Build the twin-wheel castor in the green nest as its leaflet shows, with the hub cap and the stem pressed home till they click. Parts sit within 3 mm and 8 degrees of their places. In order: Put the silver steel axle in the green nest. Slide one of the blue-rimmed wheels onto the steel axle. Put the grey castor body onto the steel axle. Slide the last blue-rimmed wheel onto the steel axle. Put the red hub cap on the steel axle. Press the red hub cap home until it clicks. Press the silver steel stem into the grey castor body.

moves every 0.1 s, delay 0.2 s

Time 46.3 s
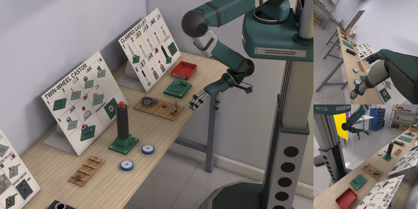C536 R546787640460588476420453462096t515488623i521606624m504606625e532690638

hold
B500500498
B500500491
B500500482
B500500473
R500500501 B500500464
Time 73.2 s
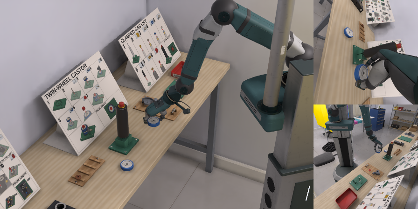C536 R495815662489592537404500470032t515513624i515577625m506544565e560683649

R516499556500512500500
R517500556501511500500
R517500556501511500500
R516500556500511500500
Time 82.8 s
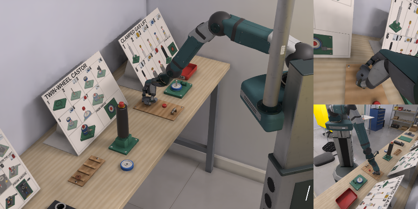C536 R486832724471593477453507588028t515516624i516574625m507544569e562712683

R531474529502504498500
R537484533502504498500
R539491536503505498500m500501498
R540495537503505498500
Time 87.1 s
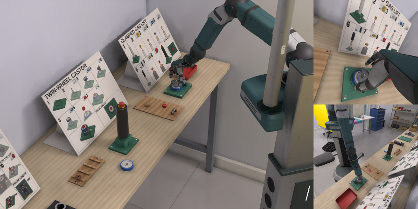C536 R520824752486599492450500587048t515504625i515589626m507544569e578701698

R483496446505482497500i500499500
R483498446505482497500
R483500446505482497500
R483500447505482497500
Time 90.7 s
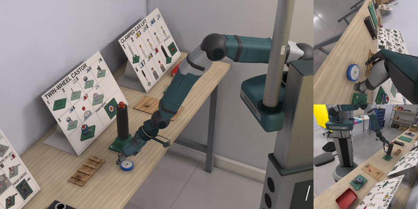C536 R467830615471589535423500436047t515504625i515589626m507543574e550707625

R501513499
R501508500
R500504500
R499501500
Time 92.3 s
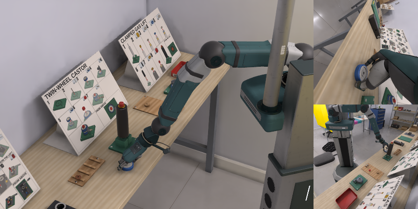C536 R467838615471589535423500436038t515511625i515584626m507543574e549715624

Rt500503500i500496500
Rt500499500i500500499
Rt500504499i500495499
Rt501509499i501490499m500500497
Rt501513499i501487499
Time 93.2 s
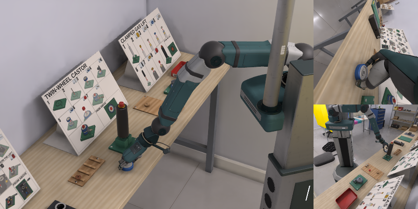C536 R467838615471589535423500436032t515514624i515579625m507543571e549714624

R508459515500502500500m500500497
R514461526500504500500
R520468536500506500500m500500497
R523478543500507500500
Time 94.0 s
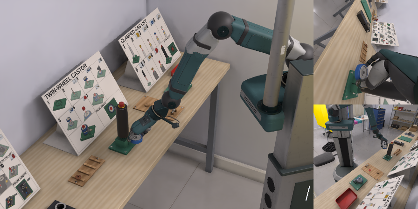C536 R478815634474589538416500445031t515515624i515579625m507543564e555689634

R525500550500510499500
R524500551500510499500
R524500552501511500500
R523500553500511500500
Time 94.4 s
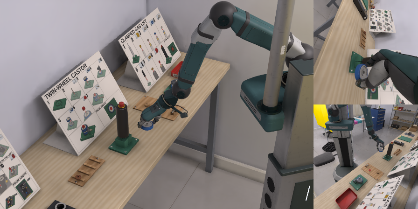C536 R489814654480589541409500457032t515515624i515579625m507544563e558685645

R522500552500511500500
R521500552500511500500
R520499553500511500500
R520499554500511499500
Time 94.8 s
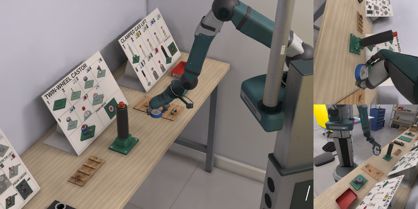C536 R498814676487589544404499472032t515515624i515579625m507544563e561683656

R519500554500511499500
R517500554501511500500
R516500554501511500500
R516500555500511500500
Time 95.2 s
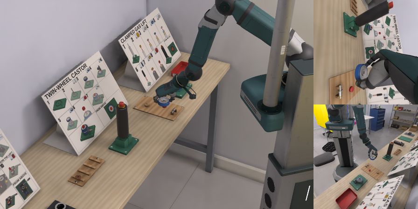C536 R507814697495589545401500489032t515515624i515579625m507544563e565683668

R515499555500511500500
R514499555501510500500
R514500554501510500500
R514501554500510500500
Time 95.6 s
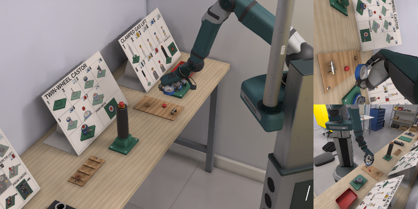C536 R513814720502589545400500505032t515515624i515579625m507544563e570685678

R514501554500509500500
R513503548501508500500t499514498m500501500
R511504540501506500500
R507508526500504500500
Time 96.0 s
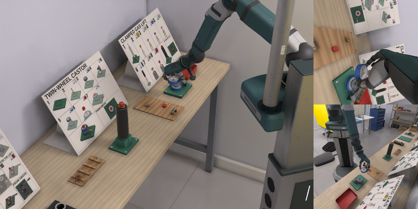C536 R518815743509589545402500519032t515515624i515579625m507544563e575690688

R504511513
R502509505
R501506502
hold
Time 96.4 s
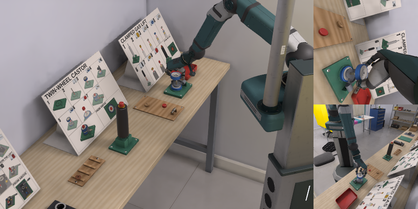C536 R521818754512589544403500525032t514515624i515579625m507545563e577695694

hold
R500500499
Rt501514498
R500500500500500500500
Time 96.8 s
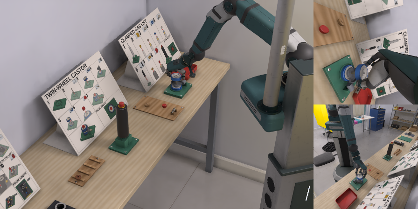C536 R522820755512589544403500525032t514515624i515579625m507545563e577696694

hold
R501500500
R502501499500501501500
R502502499
R501504500
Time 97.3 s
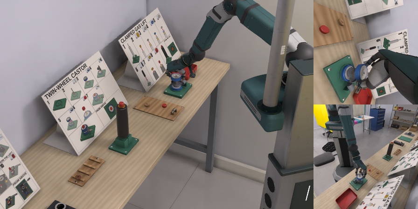C536 R522820755512589544403500525032t514515624i515579625m507545563e577697694

R501507500
R500509500t502514498
R500511500
R500512500
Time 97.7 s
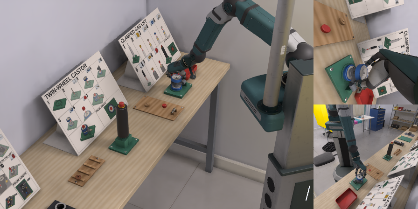C536 R522822755511589544403499526032t514515624i515579625m507545563e576698695

R501512500
R500508500
R500505500
hold
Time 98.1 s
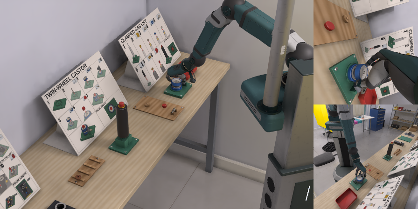C536 R522827755512589544403500526032t515515624i515579625m507545563e575702696

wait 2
Rt501510499i501490499
R500499500t500503500i500497500
R500498500t500499500i500501500
R500497500t500497500i500503500
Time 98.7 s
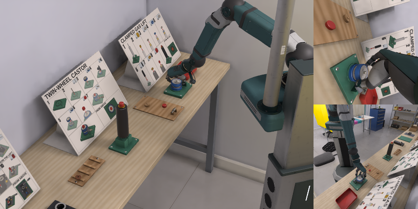C536 R522828755511589544403499526033t515515624i515579625m507545563e575703696

R500491499t500495500i500505500
R499485496t500491500i500508500m500499505
R493484485499498500500t500494500i500506500m500498507
R487487472498496500500i500503500m500498507
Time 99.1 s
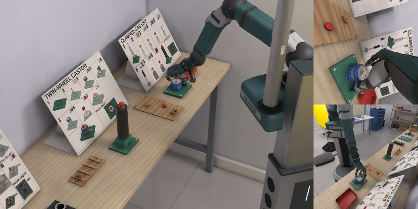C536 R522825754511589544403499526039t515511624i515584625m507545563e576701696

R482492461498495500500m500500506
R480496454498493500500m500500504
R479499452498493500500m500500503
R478501452497493500500
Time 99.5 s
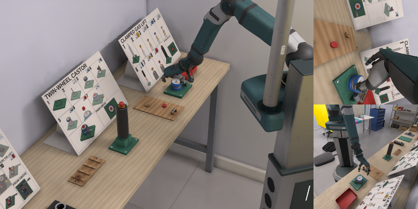C536 R516821742508590543402500520045t515506624i515588625m507543572e573695690

R480503457498494500500
R484506465498494500500
R490511478
R495513490
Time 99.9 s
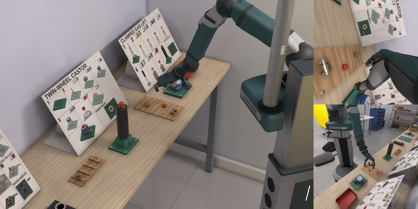C536 R508821723504591541400500510045t515506624i515588625m507543574e568693681

R498511497
R500507499
R500503499
hold
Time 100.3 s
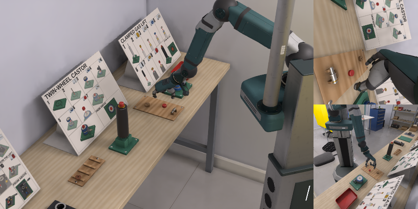C536 R506826719503592540400500508045t515506624i515588625m507543574e565696680

hold
hold
R501509500t500511500i500489500
R501518500
R501522500t500511500i500489500
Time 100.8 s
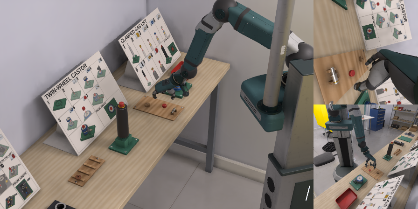C536 R506827719503592540400500508045t515506624i515588625m507543574e565697680

R500520500t500509500
R500515499t500502500i500495500
R500508500t500502500i500496500
R500503500
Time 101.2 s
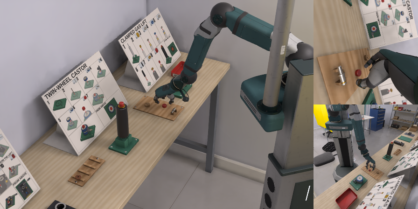C536 R506835719503592540400500508026t515518625i515576626m507543574e563704681

R500501500t501506499i501493499m500500499
Rt500502500i500497500m499500500
Ri500501500m500500501
Rt500504500i500496500
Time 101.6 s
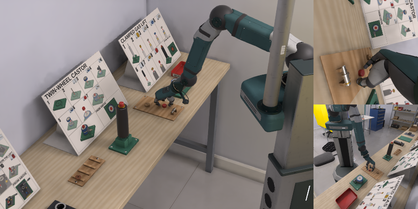C536 R506837719503592540400500508021t515521624i515571625m507543574e562706681

hold
Rt500505500
Rt500504500i500495500
Rt500504500
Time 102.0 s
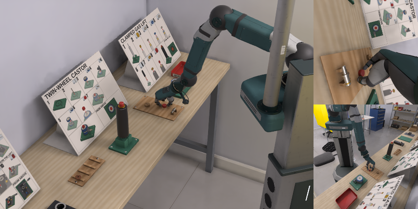C536 R506837719503592540400500508014t515525624i516566625m507543574e562706681

Rt500504500i500495500
Rt500504500i500495500
Rt500502499i500497499
Rt501506498i501493498m500500498
Rt501510497i502490496m500500497
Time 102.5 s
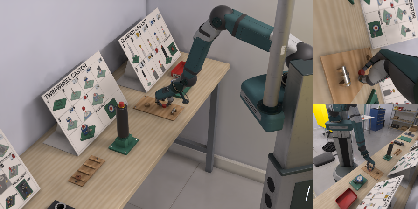C536 R506837719503592540400500508009t515529625i515563626m507543574e562706681

R500498500t501507498i501494498m500500497
R501490500t500504499i500497499m500500497
R501480502m500500497
R505470512500502500500m500500497
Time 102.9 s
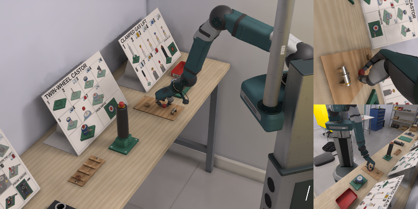C536 R506837719503592540400500508008t515529624i516561625m507543572e562706681

R510463524500504500500m500500497
R515468536500507500500
R519478544500509500500i501496499
R521485549500510500500
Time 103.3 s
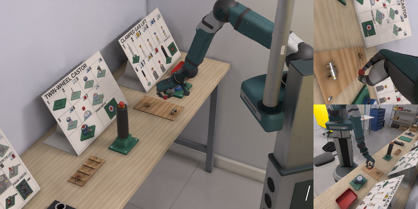C536 R508825724504592540401500511009t515529624i515562625m507544568e566696682

R521489551500510500500t501504499
R520493547500509500500t501505499i501495499m500501499
R518497539500507500500t501506498i501494498m500501498
R512504526500505500500t501508498i501493498m500500497
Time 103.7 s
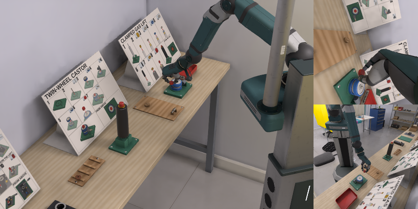C536 R516818743509592539403500524009t515529624i516562625m507543567e574692689

R507509514t501506499i500494498m500500498
R503509506t501503499i500497499
R501506502m500500501
R501503501
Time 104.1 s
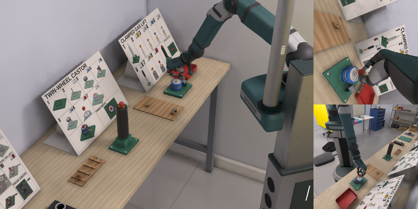C536 R521819755512592537405500532008t515529624i516562625m507544565e577696694

Rm500500502
R500501500500500500500
hold
hold
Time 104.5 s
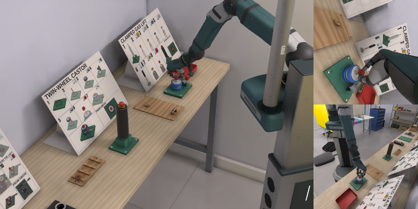C536 R522821755513592538405500532009t516529624i516562625m507544566e577697695

hold
R501500499501499499500
R502501499
R501504499
R501507499500500500500
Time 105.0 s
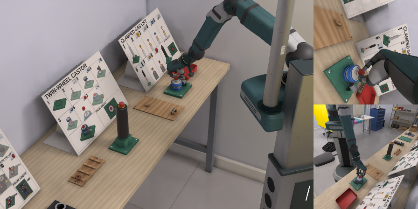C536 R522821755513591539405500531009t516529624i516562625m507544566e577697695

R500507500
R500505500
hold
hold
